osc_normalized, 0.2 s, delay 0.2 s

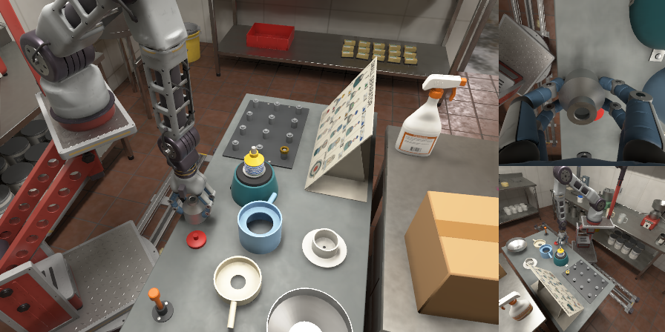R 346 -339 836, 0 0 -100, 71 -70 1, 50, tips 19 -33 146, 18 33 146, -18 35 146, -18 -34 146. Base. Camera 153 -955 1625, 37 60 -71, 83 -55 -3

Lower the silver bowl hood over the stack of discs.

[0.163, -0.014, 0.224, -0.003, 0.002, 0.079, 0.44, 0.000, 0.000, 0.000, 0.000, 0.000, 0.000, 0.000, 0.000, 0.000, 0.000, 0.000, 0.000, 0.000, 0.000, 0.000]
